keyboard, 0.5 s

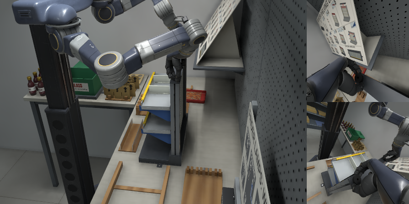R 64 504 1079, 0 100 1, -40 -1 91, 27, tips 15 26 124, 24 68 125, 7 68 125, -10 40 66, -22 40 59. L 125 505 1394, 0 100 -1, -73 -1 -69, 29, tips 14 -24 124, 24 -67 126, 6 -71 126, -10 -40 66, -21 -39 60. Base. Camera 912, -2 50 87, 100 4 0

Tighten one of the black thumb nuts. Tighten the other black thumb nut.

R> q21 x21 thumb 1 19 -6 index -1 -10 -3 middle -1 -10 -4 ring 0 0 -4 little 1 0 -3 L> a1 r1 s1 q21 x26 thumb 4 -35 -14 index -3 17 -6 middle 0 21 -7 ring 0 0 -4 little 0 -1 -5
